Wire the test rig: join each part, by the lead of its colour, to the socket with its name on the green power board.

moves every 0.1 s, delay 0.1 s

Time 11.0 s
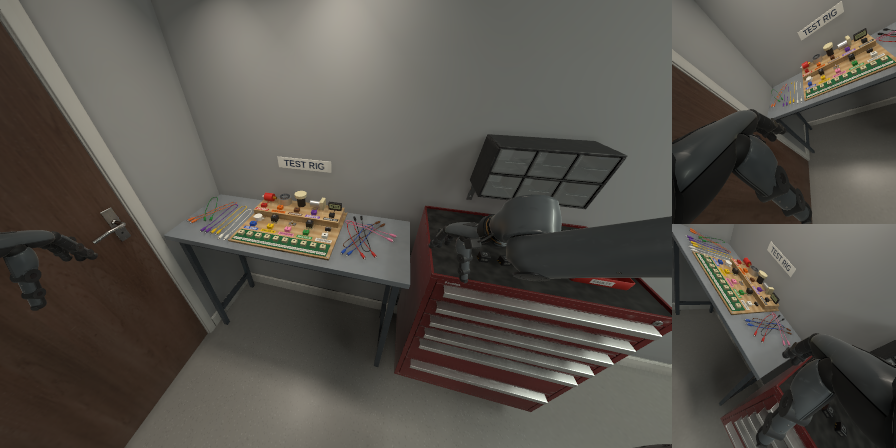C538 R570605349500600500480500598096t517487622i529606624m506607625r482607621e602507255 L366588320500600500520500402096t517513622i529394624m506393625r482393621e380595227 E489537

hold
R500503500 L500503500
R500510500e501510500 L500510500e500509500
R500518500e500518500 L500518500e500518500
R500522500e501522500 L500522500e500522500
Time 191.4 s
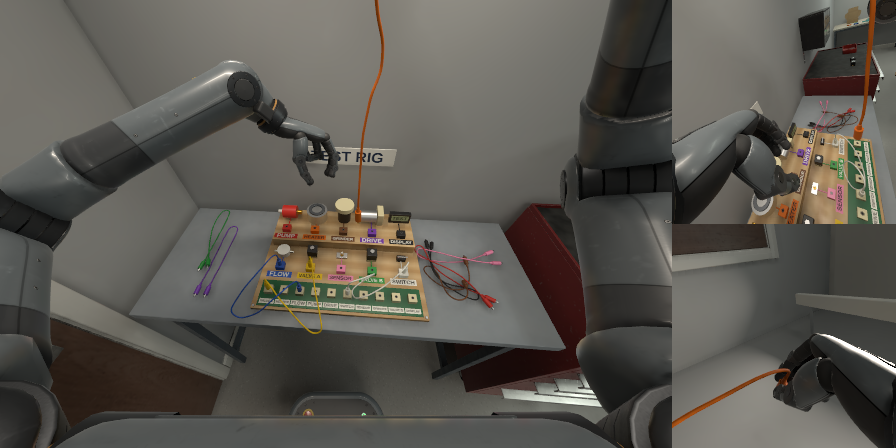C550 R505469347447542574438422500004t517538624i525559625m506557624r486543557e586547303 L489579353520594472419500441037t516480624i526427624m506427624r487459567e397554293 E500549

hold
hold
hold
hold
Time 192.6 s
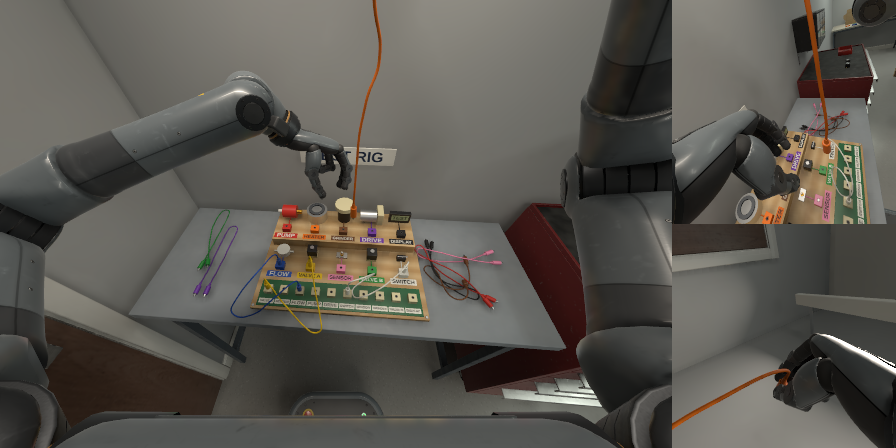C550 R505469347447542574438422500004t517538624i525559625m506557624r486543557e586546303 L498581343521594472419500441037t516480624i526427624m506427624r487459567e395553292 E500549

L508502489
hold
Rt502514495i499489496
L500500500
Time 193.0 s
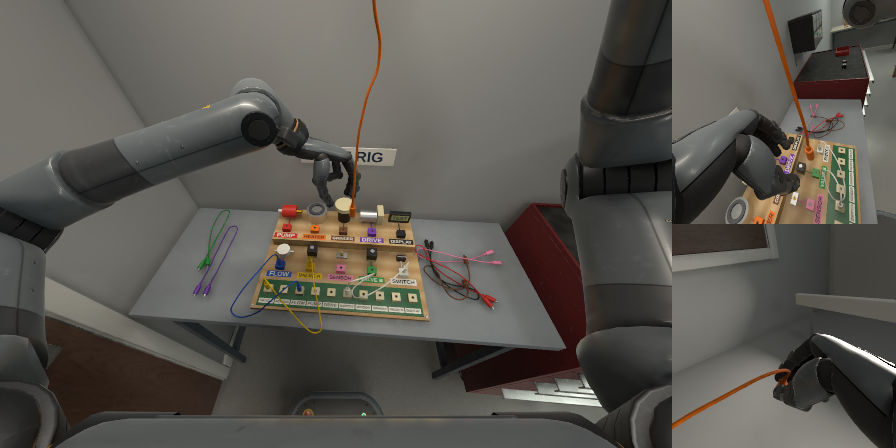C550 R505469347447542573438422500004t517538624i525559625m506557624r486543557e586546303 L501581339521594472419500441037t516480624i526427624m506427624r487459567e395553292 E500549

hold
hold
hold
hold
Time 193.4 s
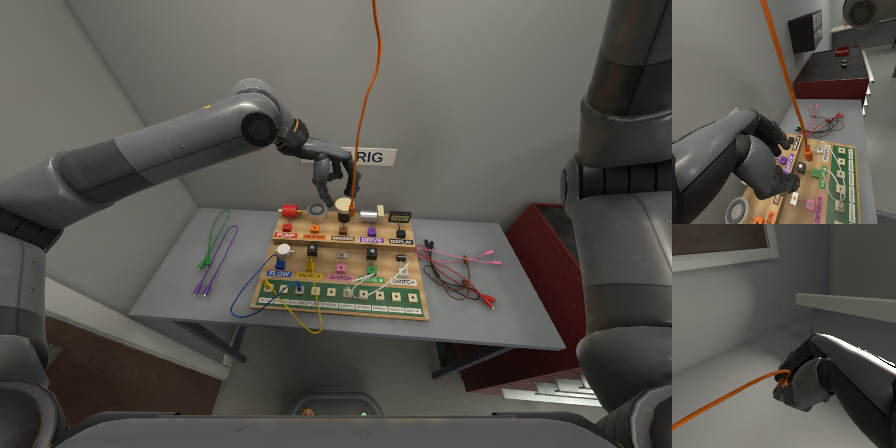C550 R505469347447542574438422500004t517537624i524558625m506557624r486543557e586546303 L501581339521594472419500441037t516480624i526427624m506427624r487459567e395553292 E500549

hold
hold
L504502499
L508504498
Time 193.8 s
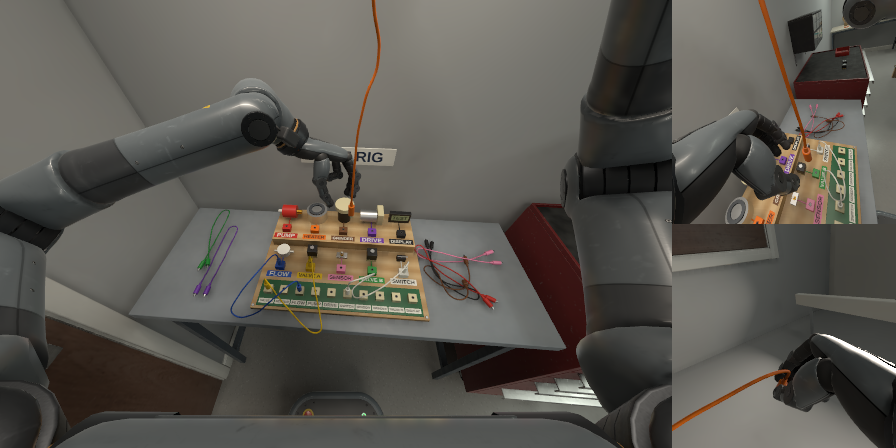C550 R505469347447542573438422500004t517537624i524558625m506557624r486543557e586546303 L501581339521594472419500441037t516480624i526427624m506427624r487459567e395553292 E500549

L506503498500500501500
hold
hold
hold
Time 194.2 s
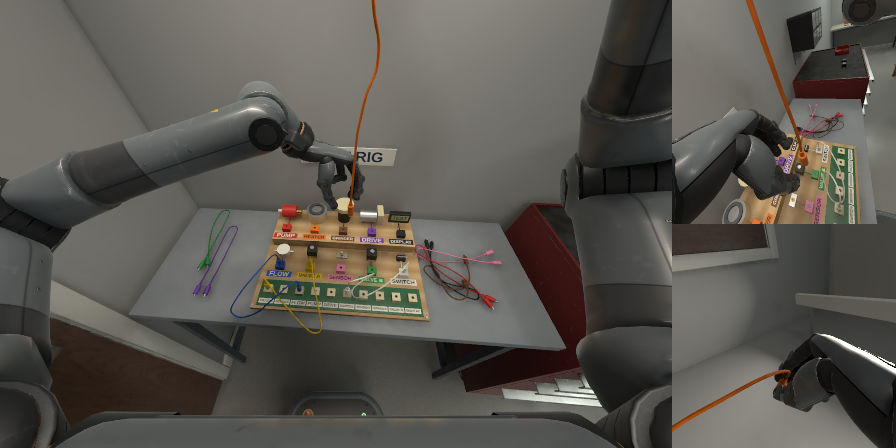C550 R505469347447542574438422500004t517537624i524558625m506557624r486543557e586546303 L503583338520594472419499441037t516480624i526427624m506427624r487459567e397554293 E500549

L504500493t500496500i500502500m500502500
L508500487500500499500t500494500i500504500m500505500
L508500488
L506500492t500495500i500504500m500505500
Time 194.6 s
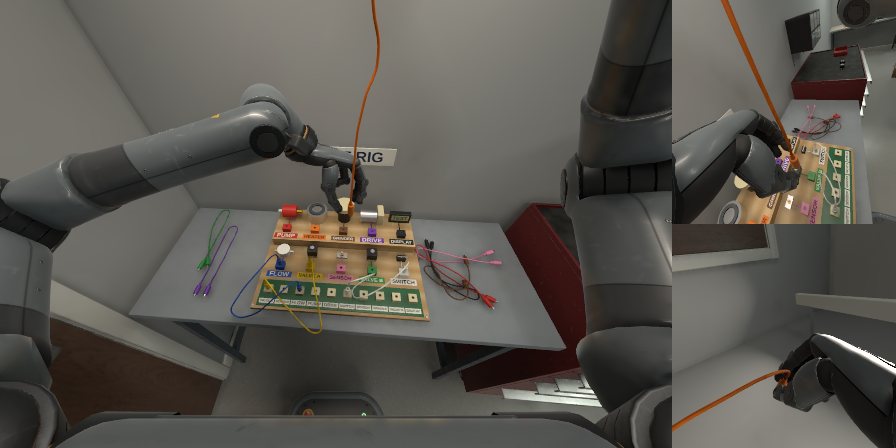C550 R505469347447542573438422500004t517537624i524558625m506557624r486543557e586546303 L505583335521594472419500441030t516476624i526430624m506430624r487459567e397554293 E500549

L503500496t500495500i500504500m500505500
Li500504500
Lt500495500i500504500m500505500
Lt500495500i500504500m500505500
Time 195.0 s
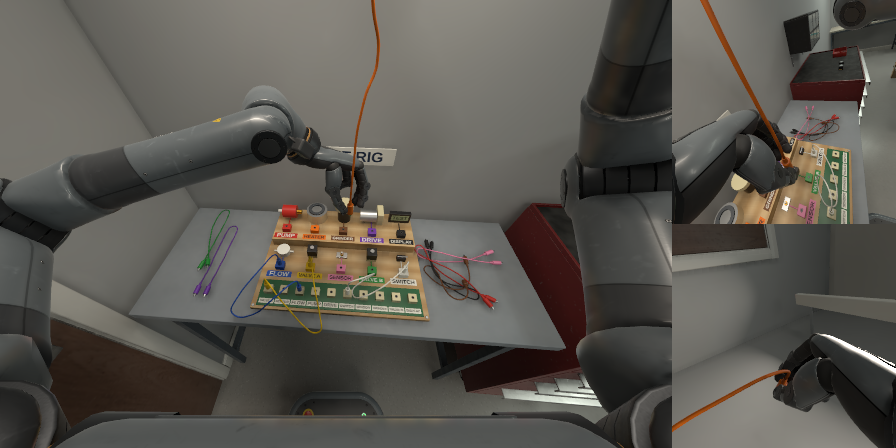C550 R505469347447542574438422500004t517537624i524558625m506557624r486543557e586546303 L506583333521594472419500441020t517471624i525434624m506435624r487459567e397554293 E500549

Lt500495500i500504500m500505500
L500500500t500495500i500504500m500505500
Lt500495500i500504500m500505500
Lt500495500i500504500m500505500
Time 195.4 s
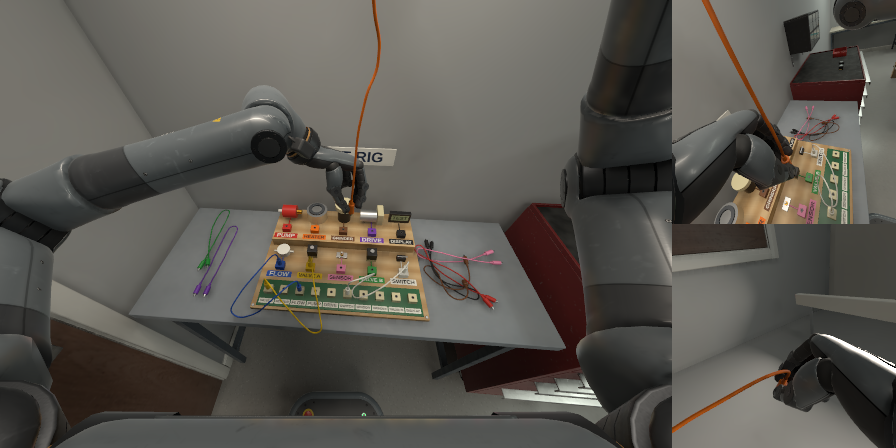C550 R505469347447542574438422500004t517537624i524558625m506557624r486543557e586546303 L506583333521594472419500441009t517465624i525439624m506441625r487459567e397554293 E500549

Lt500500499i500504500m500500499
Lt500496499i500501500m500502499
R500501499t503518494i499488495m500492496 L499500500t501489496i500503498m500505497r500500498
R501506499499500500500t504522492i499486494m500490495 L496501502t502481493i500506497m500508496r500500497
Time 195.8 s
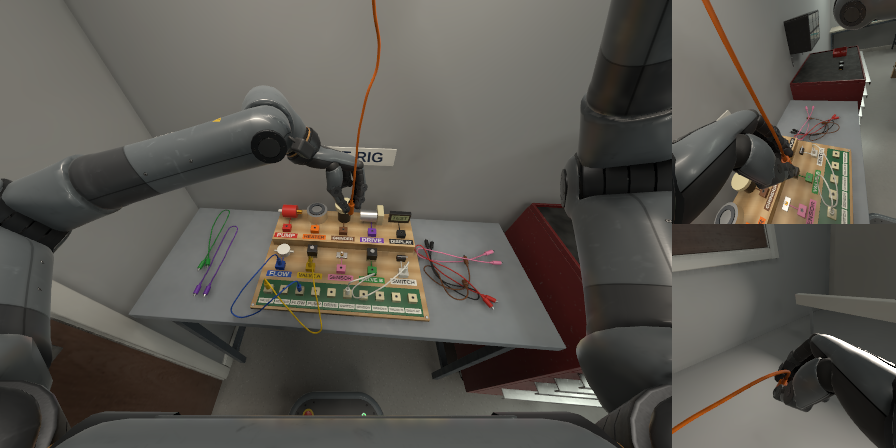C550 R505469347447542574438422500004t517537624i524558625m506557624r486543557e586546303 L506583333521594472419500441007t516465624i525441625m506442624r487459567e397554293 E500549

R503513500497500499500t504522491 L492502505500501498500i499507497
R504523500494499497500 L489503507500501497500t502484494m500509496r500500497
R505533501491499496500 L486504508500501497500t502485495i499508497r500500497
R507543501489500495500 L482505510500501496500
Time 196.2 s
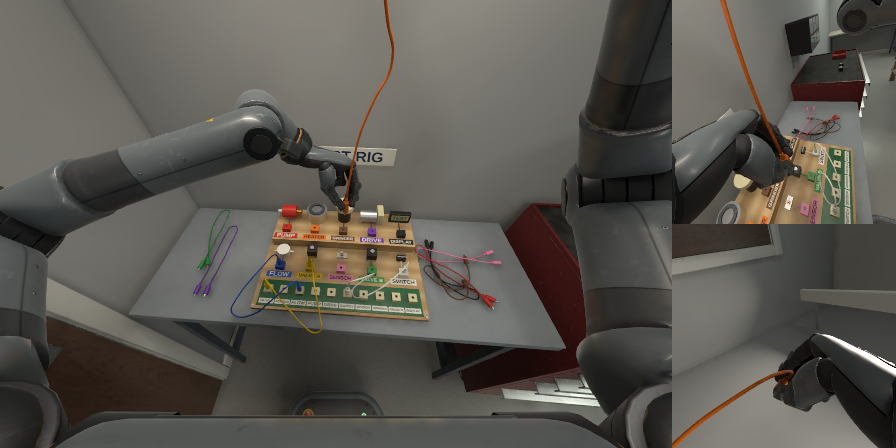C550 R506475347448547571436423504003t517538624i524558625m506556624r486543557e588550302 L503584335523593472419502442004t517461623i525440624m506442625r487459563e395555291 E500549

R508550501487499495500 L478506512500501495500r500500497
R507552501486499494500 L473508513500501495500
R505553502486499494500 L470510515501501495500e487502485
R503553503486500494500 L468511515501500495500r500499498e488502485
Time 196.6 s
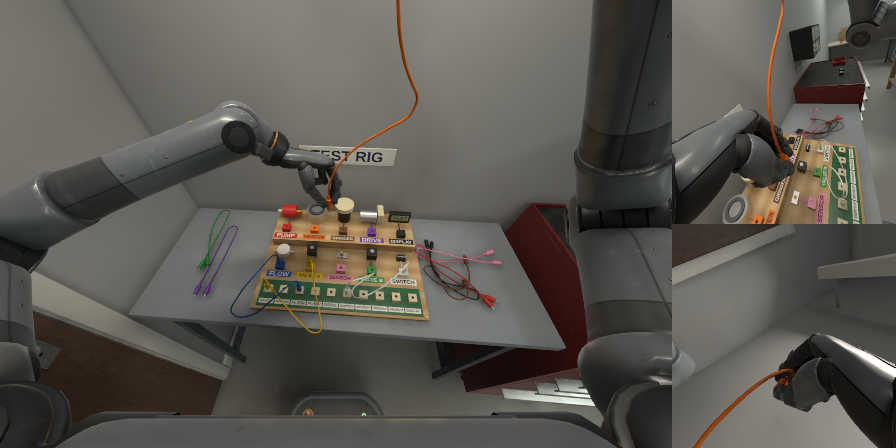C550 R509499347452565559430431518003t517538623i525558625m506556624r486543557e594559299 L492587341529591472418509443004t517462623i525441624m506443625r487459559e390558286 E500549

R502553504486500494500 L467511514501500496500t502484494i499509497r500499498e489505485
R501553505487500494500 L467511512502501497500t502485495i499508498r500499498
R499554505487500495500 L467512511502501497500r500499498
R496553507487500495500 L467512510502500498500r500499499
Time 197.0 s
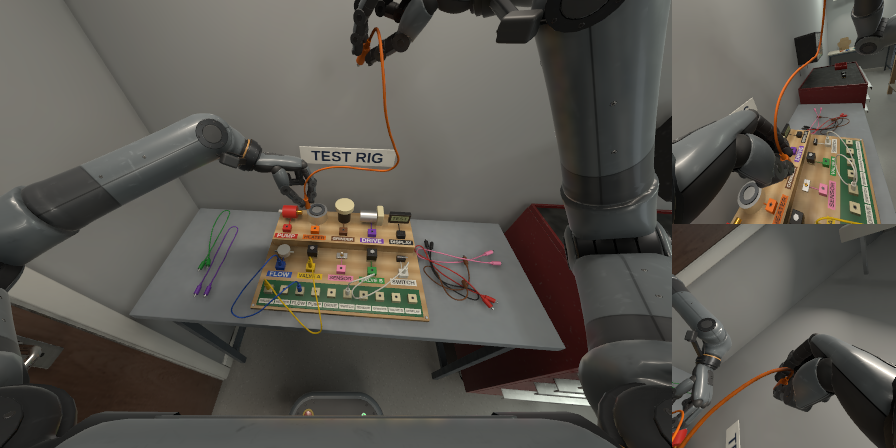C550 R510524349458579545424442531003t517538623i525558625m506556624r486543557e598569294 L478592347535590474418515444004t517462623i525440624m506443625r487458557e385560279 E500549

R494552508487500495500 L467512509503500499500
R492553508488501495500 L467513508503501500500
R490552509489501496500 L467513507503501501500
R488551510490501496500 L467512506503500501500
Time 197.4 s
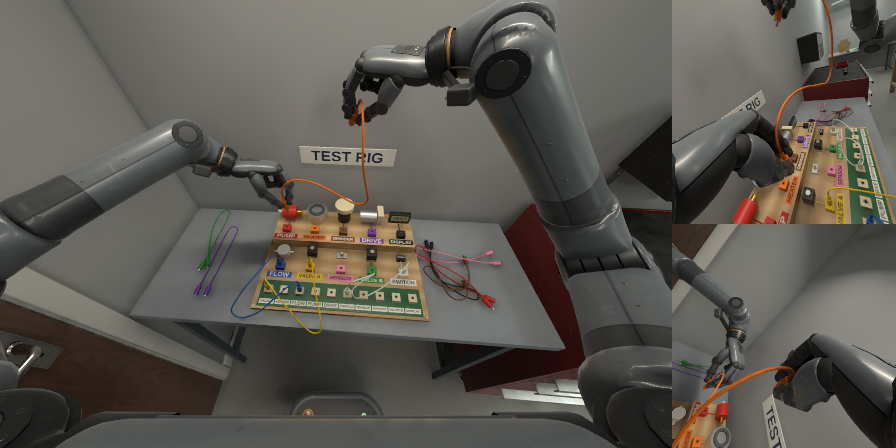C550 R508547352464589529421454541003t517538623i525558625m506556624r486543557e598576290 L464598351536591477418519445004t517462623i525440625m506443625r486457556e382563274 E500549

R486551511490502496500 L466513506502500501500
R484550512491502497500 L467513505502500502500e495497491
R483550513491502497500 L467513504503500503500
R482550513491502497500 L467513503503500504500
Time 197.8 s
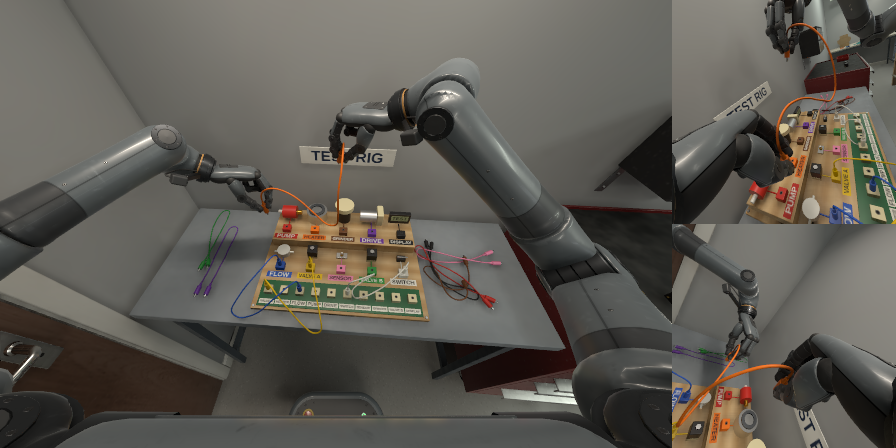C550 R502567356469593518420464548002t517538623i525558625m506556624r486543557e595582290 L451603353535592481418520446004t517462623i525440625m506443625r486457557e380563270 E500549

R481548513492502497500 L467512502502500505500
R479548514492503497500 L467512502502501505500
R478548515492503498500 L468512503503501505500
R478547516493503498500 L471512502503500504500
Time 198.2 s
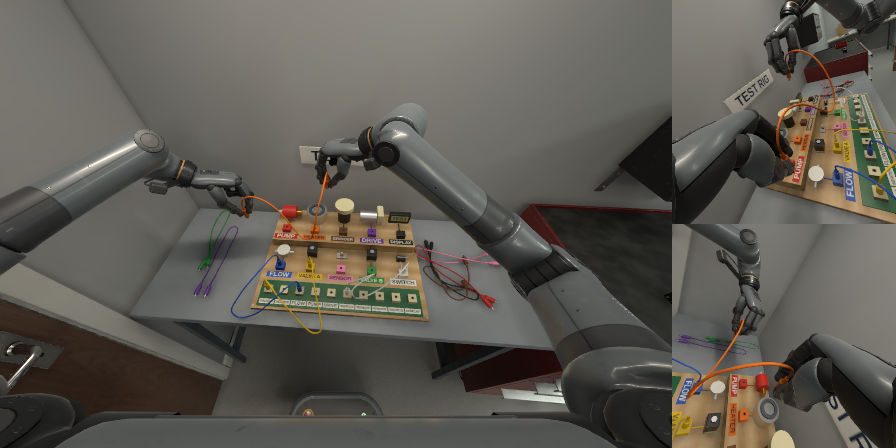C550 R493592362474596504421476556002t517538623i525558625m506556624r486543557e588587292 L434609355528595485416516448004t517462623i525440625m506443625r486457557e378563266 E500549

R478546516493503497500 L475510501502500504500
R480540514494503497500 L480507501501500504500
R483534512495503498500 L483506501501500503500
R489524508497502499500 L487505500501500503500
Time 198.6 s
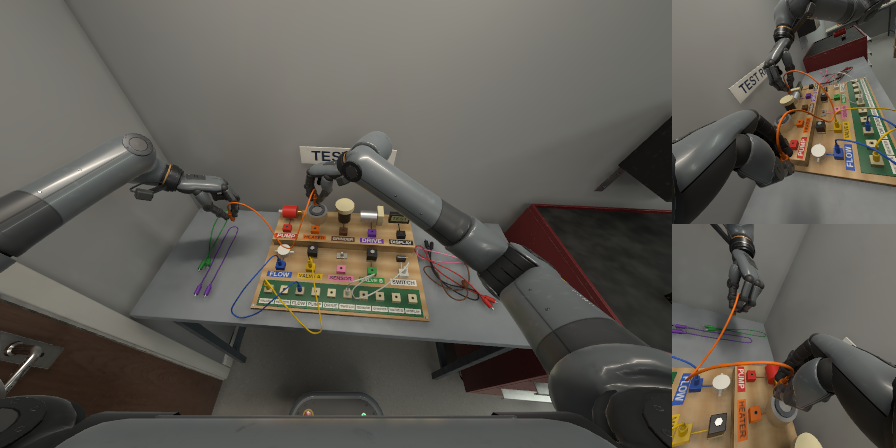C550 R484611369478597495422486561002t517538623i525558625m506556624r486543557e577590296 L424614355522597488416513448004t517462623i525440625m506443625r486457557e377563264 E500549

R493515505498501500500 L491504500
R496507502t503521492i499485494 L496502500
hold
hold
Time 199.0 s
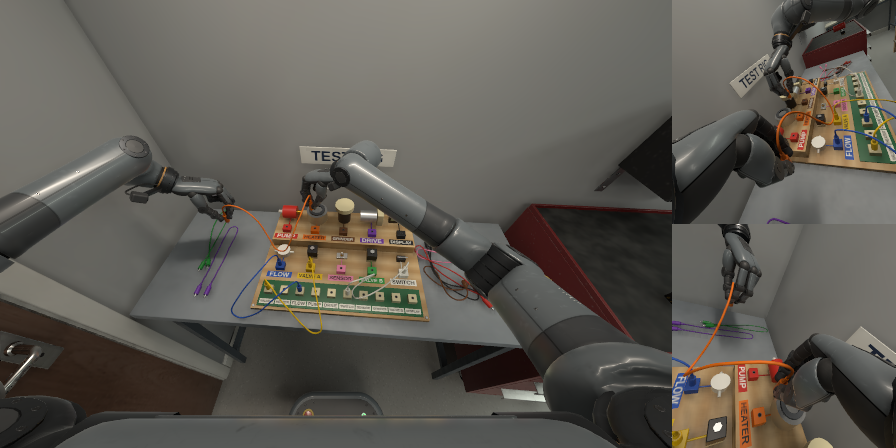C550 R481617371478597492423488563003t517538623i525558625m506556624r486543557e572591297 L420615355520597488415511448004t517462623i525440625m506443625r486457557e377563264 E500549

hold
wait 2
L501499499
hold
L500499500
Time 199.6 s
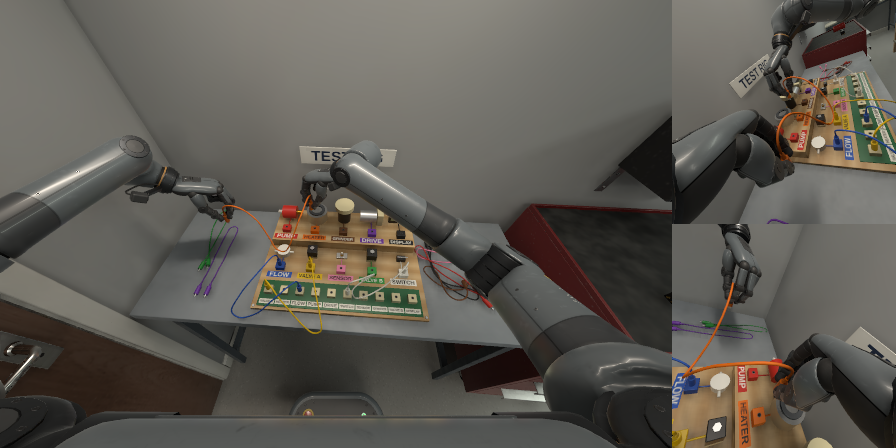C550 R481617371478597492423488563003t517538624i524558625m506556624r486543557e572591297 L420615355520597488415511448004t517462623i525440625m506443625r486457557e377563264 E500549

hold
Lt502486495i499509496
hold
hold
hold
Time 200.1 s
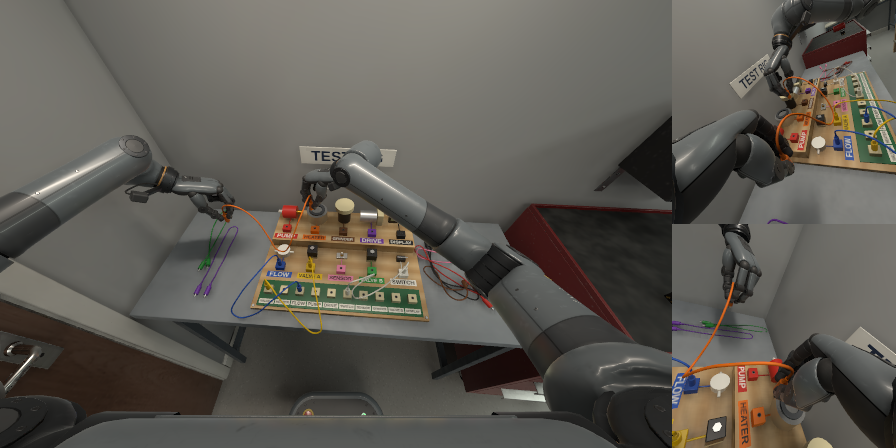C550 R481617371478597492423488563003t517538624i524558625m506556624r486543557e572591297 L420615355520597488415511448004t517462623i525441624m506443625r486457557e377563264 E500549

hold
hold
R501506499501501499500
R502514499501501498500
R503524499501500498500
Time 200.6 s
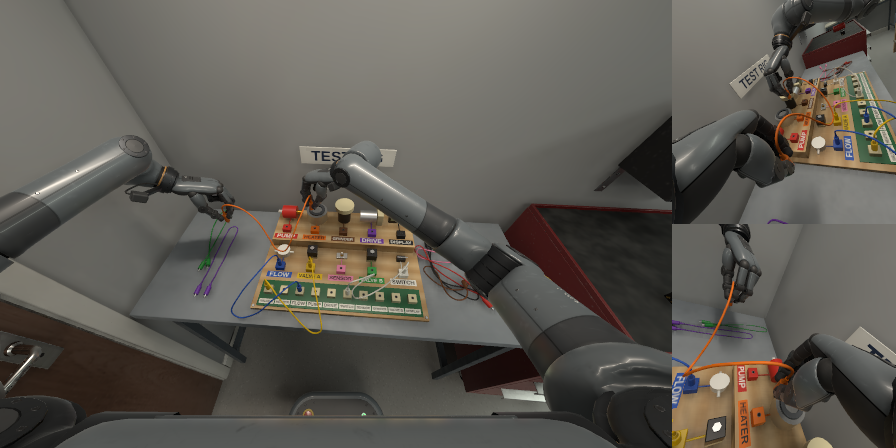C550 R481618370479597493423488563003t517538624i524558625m506556624r486543557e572591296 L420615355520597488415511448004t517462623i525441624m506443625r486457557e377563264 E500549

R502531498502500498500
R502533498
R501528499501500499500
R500521500
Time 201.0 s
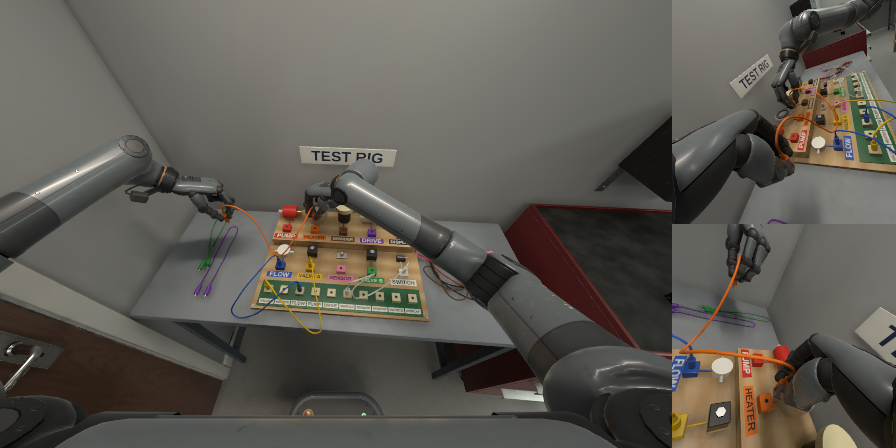C550 R482629370481598495423489563003t517538624i524558625m506556624r486543557e572596294 L420615355520597488415511448004t517462623i525441624m506443625r486457557e377563264 E500549

R500514500
R500509500
R500507499
R500505499
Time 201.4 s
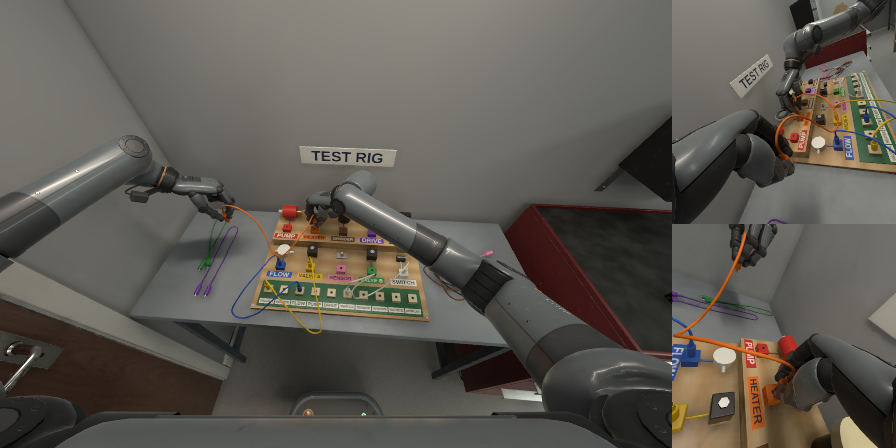C550 R482637370482598495423489563003t517538624i524558625m506556624r486543557e571598292 L420615355520597488415511448004t517462623i525441624m506443625r486457557e377563264 E500549

R501505500
hold
R500504500
hold
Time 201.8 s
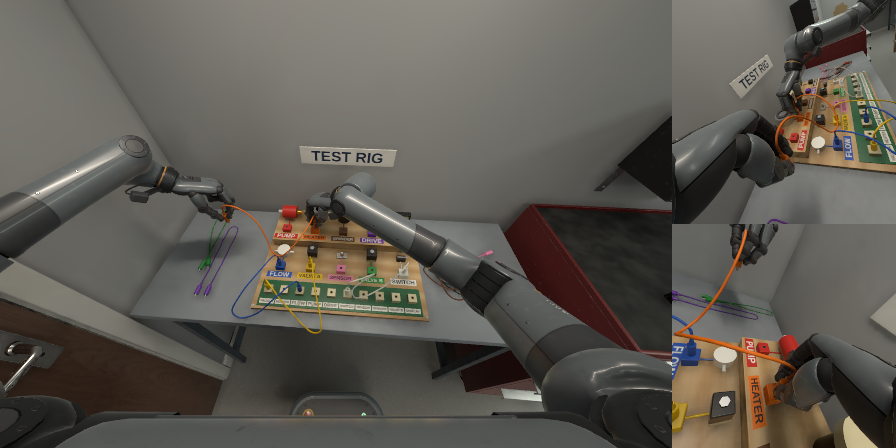C550 R482638370482598496423488563002t517538624i524558625m506556624r486543557e571598292 L420615356520597488415511448004t517462623i525441624m506443625r486457557e377563264 E500549

hold
hold
R501505499502500499500
R501506498503500498500
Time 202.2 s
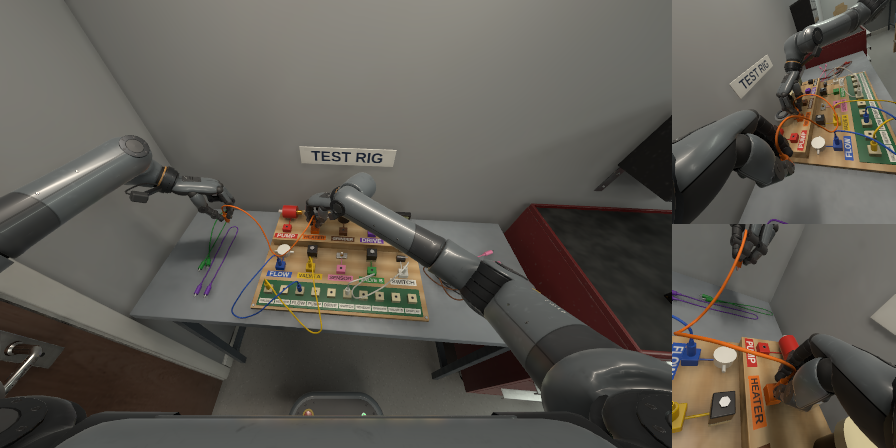C550 R482638370482598496423488563002t517538624i524558625m506555624r486543557e571598292 L420615356520597488415511448004t517462623i525441624m506443625r486457557e377563264 E500549

R501507497503500498500
R502509498
R502510499500500499500
R502510499
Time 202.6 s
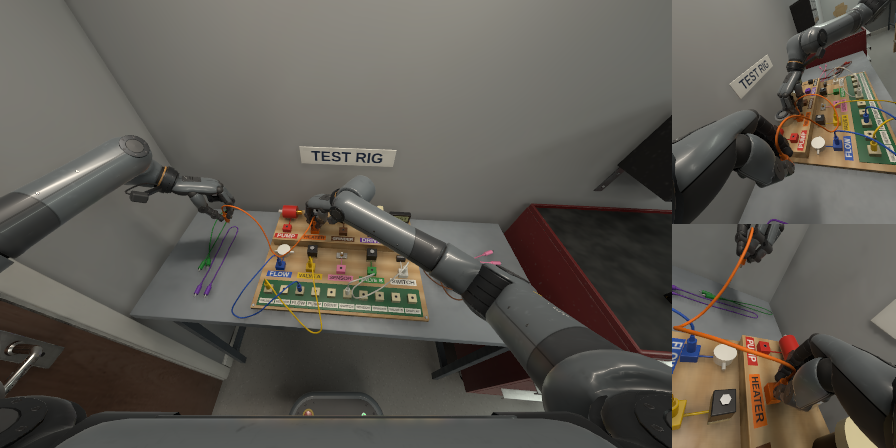C550 R482639370483599500423486562002t517538623i524558625m506556624r486543557e572599291 L420615356520597488415511448004t517462623i525441624m506443625r486457557e377563265 E500549

R502510499
R502511499
R502513499
R502515499
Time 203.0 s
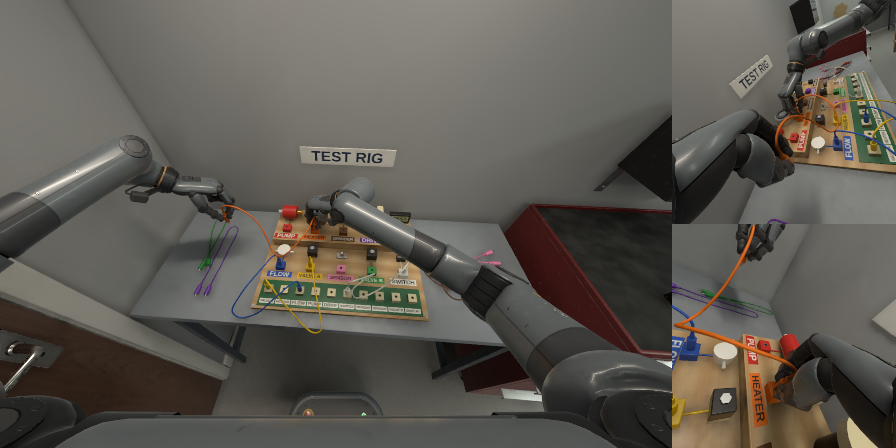C550 R482640370483599501423486562002t517538623i524558625m506555624r486543557e571599291 L420615356520597488415511448004t517462623i525441624m506443625r486457557e377563265 E500549

R503516499t503523491i499488496
R503517498 Lt501487495i499509497m500509495
R502519499
R500501502500500500500
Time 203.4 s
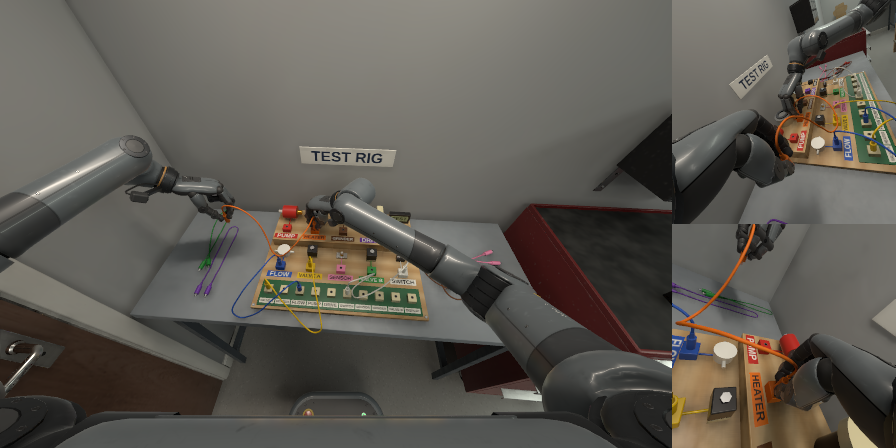C550 R482640371483598502423485562001t517540623i525560625m506556624r486543557e571600291 L420615356520597488415511448004t517462623i525441624m506443625r486457557e377563265 E500549

hold
R499502503
hold
hold
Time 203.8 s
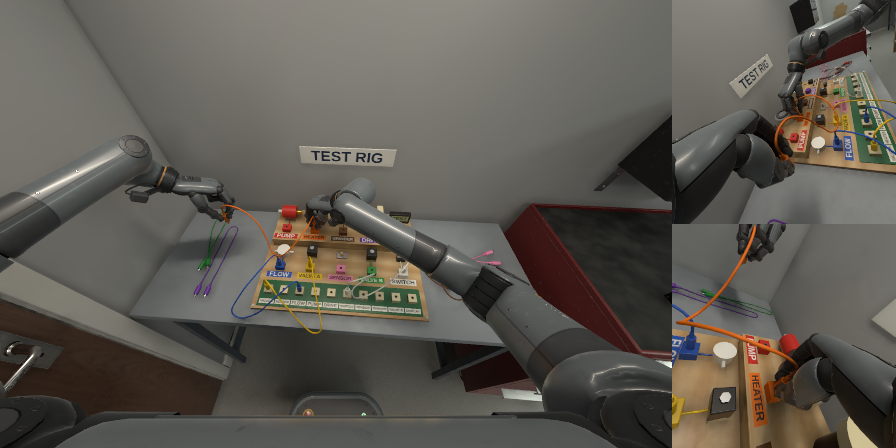C550 R482640370482598502423485562001t517540623i525560625m506555624r486543557e572600291 L420615356520597488415511448004t517462623i525441624m506444624r486457557e377563264 E500549

hold
R500500502
R500499502
hold
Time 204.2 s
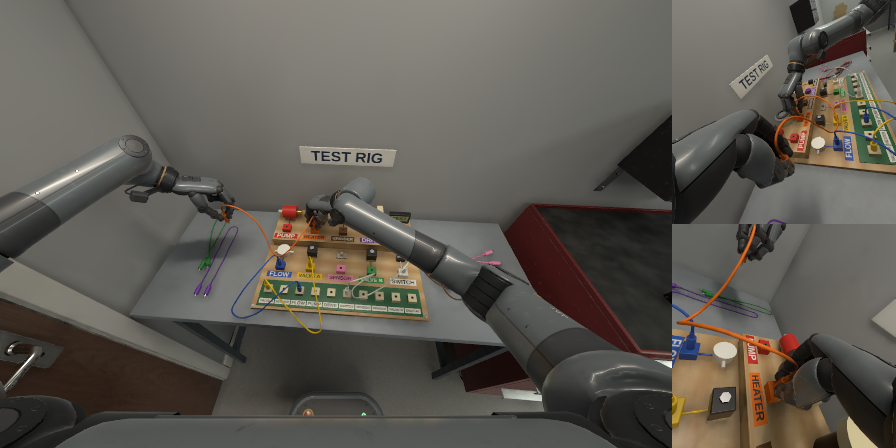C550 R482640370483598502423485562001t517540623i525560625m506555624r486543557e571600291 L420615356520597488415511448004t517462623i525441624m506444624r486457557e377563264 E500549

hold
R500500500
hold
hold
hold
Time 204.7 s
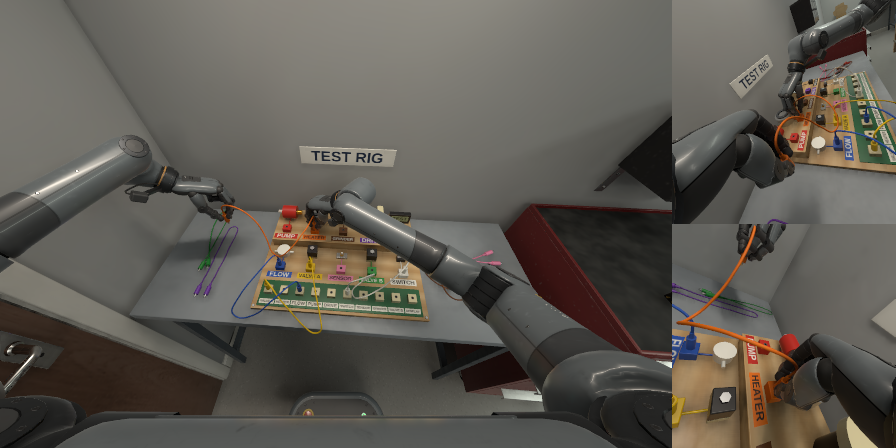C550 R482640370483598502423485562001t517540623i525560626m506556624r486543557e572600290 L420615356520597488415511448004t516462623i525441624m506444624r486457557e377563264 E500549

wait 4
Rt502515494i499490497m500494497 L502499502499502502500
Rt500505498i500497499m500498499 L506498505498505505500
Rt500499500i500501500m500501500 L511497509496508508500
R500499500t500499500i500501500m500502500 L515496513494510511500t502484494i499507498m500507497
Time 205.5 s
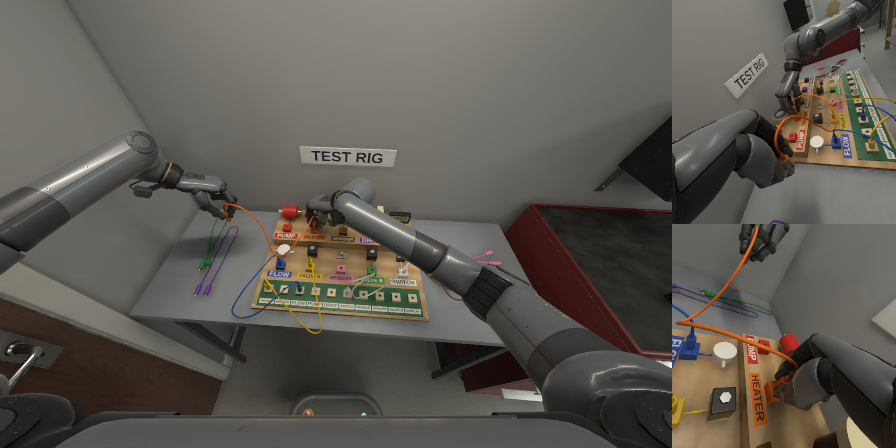C550 R482640370483598502423485562003t517539623i525561626m506556624r486543557e572600290 L422614357515598485412506452004t516462623i525441624m506444624r486457557e378563267 E500549

R501495502t500498500i500502500m500502500 L521495516494511513500
R501490504t500498500i500502500m500503500 L527495517495512513500t502483494m500508497
R503482504t500493500i500505499m500506500r500499502 L536495517495511512500t503481493i499509497m500509496
R505475505t500487500i501508499m500510500r500499505 L543496516496509510500t503480492i499510496m500510495
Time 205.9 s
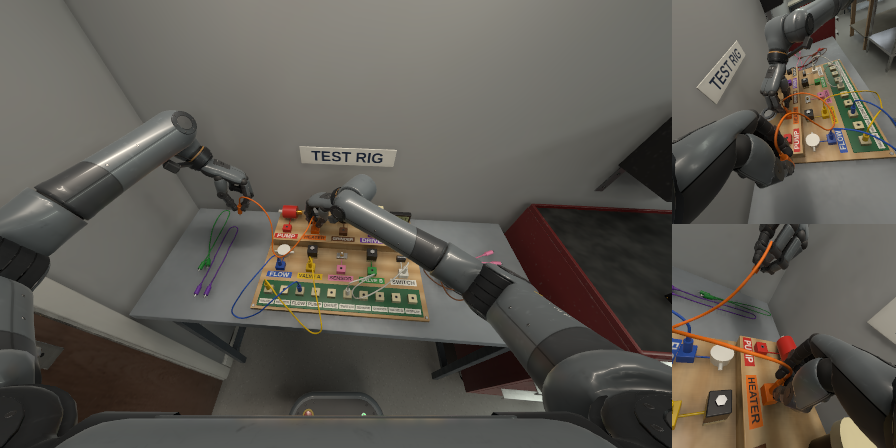C550 R483637371483598502423485562009t517536624i525563626m506559624r486543557e572599291 L431612363494597475406486468003t517461623i525440624m506443624r486457557e388564282 E500549

R507469506t500489500i501505499r500498506 L549497511498507506500t503479492i499511496
R508465506t500494500r500498506 L552498504501504501500e521501518
R510464505499500500500r500499505 L548499492503500495500e503504501
R514466501i500499500 L541501479505497490500t502482493i499509497m500509496e486509486
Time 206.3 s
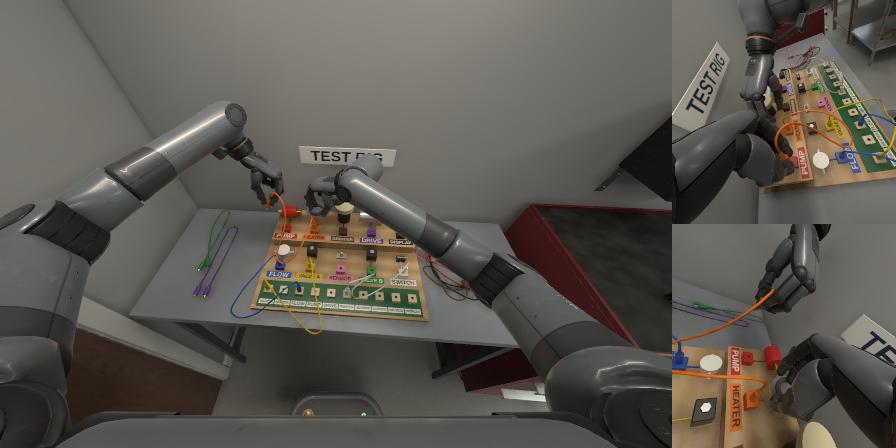C550 R486623373483598502423485562027t517525624i526569625m506568624r487540564e574594293 L452611367486596474405480477003t517461623i525440624m506443625r486457557e400564294 E500549

R521473493498499500500r500500502 L528504466506494486500t503481492i499511496m500510495
R530481485496499500500 L517507457506492485500t503478491i499512496m500511495
R537489478494499499500r500500501 L507510451505491486500
R539494474493499499500 L499513447504490488500
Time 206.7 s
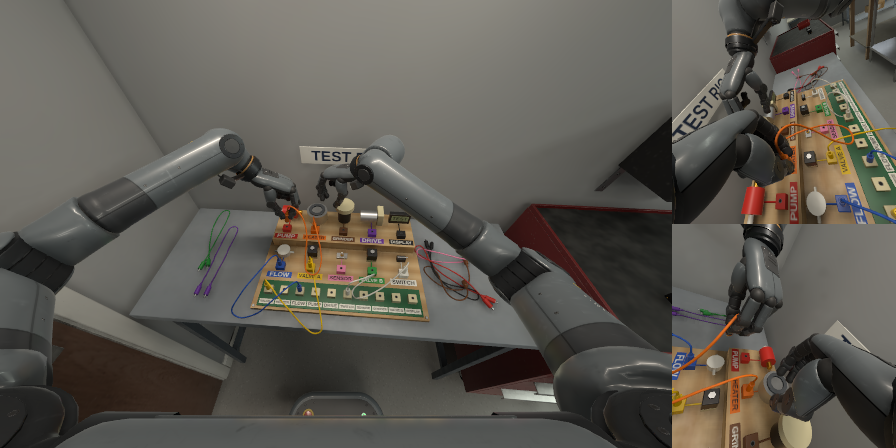C550 R497613369483598497423488562027t517525624i525568625m506568624r487540566e582591293 L464614352506598483406500467003t517460623i525440625m506443625r486457557e391569284 E500549

R536498472492500498500 L493516447502490490500m500512494
R531499472492500497500 L490518449501490493500e472479447
R522499478494500497500 L489521452500491495500
R514499486496500498500 L490523458500493497500
